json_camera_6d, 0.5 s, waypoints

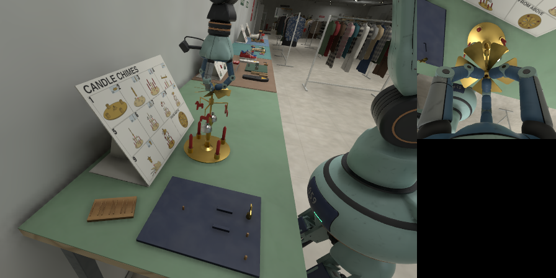R 13 -151 597, -10 83 54, 38 -48 79, 10, tips 0 -13 132, 12 7 132, -11 6 132. Base. Camera 423, 8 -83 -55
{"arm": {"position": [0.013, -0.151, 0.597], "rotation": [-0.921, -0.283, 0.270, 0.379, -0.476, 0.794], "gripper": 0.010, "thumb": [0.000, -0.013, 0.132], "index": [0.012, 0.007, 0.132], "middle": [-0.011, 0.006, 0.132]}, "base": [0.000, 0.000, 0.000]}

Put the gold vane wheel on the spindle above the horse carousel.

{"arm": {"position": [0.012, -0.143, 0.602], "rotation": [-0.921, -0.283, 0.269, 0.378, -0.476, 0.794], "gripper": 0.000, "thumb": [0.000, -0.002, 0.124], "index": [-0.003, -0.003, 0.119], "middle": [0.003, -0.003, 0.120]}, "base": [0.000, 0.000, 0.000]}
